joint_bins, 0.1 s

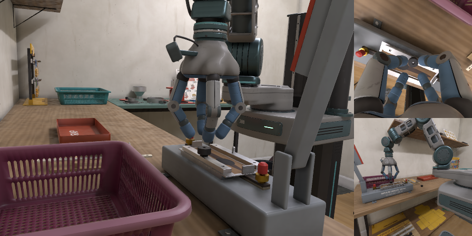R joints -6 -30 20 103 0 57 154, 534 244 129, 0 0 -100, -47 -88 0, 37, tips 0 -28 158, 28 0 157, 0 28 157, -28 0 158. Torso joints 532. Camera 871 664 230, -54 -83 -15, -84 54 3

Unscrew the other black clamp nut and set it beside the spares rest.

127 129 129 129 128 126 135 59 128 128 128 128 128 128 128 128 128 128 128 128 128
